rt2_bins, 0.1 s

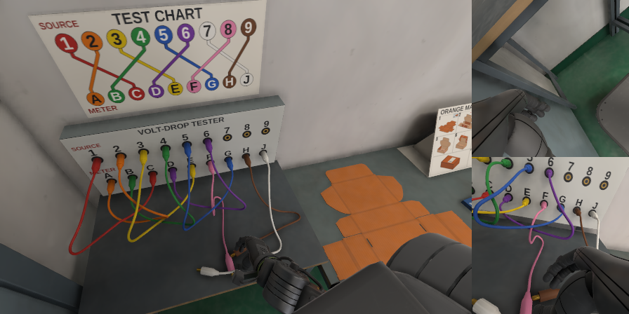R 309 -134 958, 24 40 -88, 85 -53 0, 29, tips 12 18 104, 20 60 105, 5 60 105, -9 34 55, -18 33 50. L 122 223 793, -34 7 -94, -94 4 34, 81, tips 13 10 103, 18 -89 104, 3 -90 105, -11 -90 102, -24 -88 86. Base. Head -26 47. Camera 121 -34 1574, 62 -30 -73, -43 -90 0

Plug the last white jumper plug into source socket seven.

0 130 136 124 128 128 128 163 128 128 128 128 128 128 128 128 128 128 128 128 128 128 128 128 128 128 128 128 128 0 128 128 128 128 128 128 128 128 128 128 128 128 128 128 128 128 128 128 128 128
